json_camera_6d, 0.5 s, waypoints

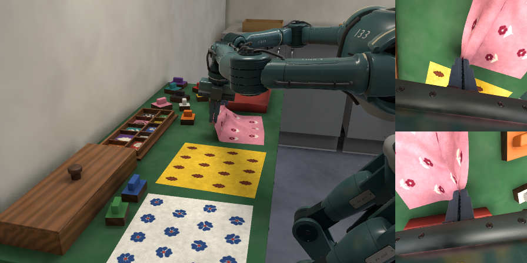R 97 -107 1328, -12 91 40, -99 -16 6, 2. L 49 -41 1161, -11 90 41, 98 16 -8, 2. Base. Camera 490, 0 -92 -40
{"right": {"position": [0.097, -0.107, 1.328], "rotation": [-0.121, 0.389, -0.913, -0.985, -0.158, 0.063], "gripper": 0.002}, "left": {"position": [0.049, -0.041, 1.161], "rotation": [0.144, -0.398, 0.906, 0.983, 0.163, -0.084], "gripper": 0.002}, "base": [0.000, 0.000, 0.000]}

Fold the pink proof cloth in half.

{"right": {"position": [0.105, -0.111, 1.327], "rotation": [-0.133, 0.387, -0.913, -0.981, -0.180, 0.067], "gripper": 0.000}, "left": {"position": [0.058, -0.044, 1.157], "rotation": [0.144, -0.395, 0.907, 0.981, 0.177, -0.078], "gripper": 0.005}, "base": [0.000, 0.000, 0.000]}
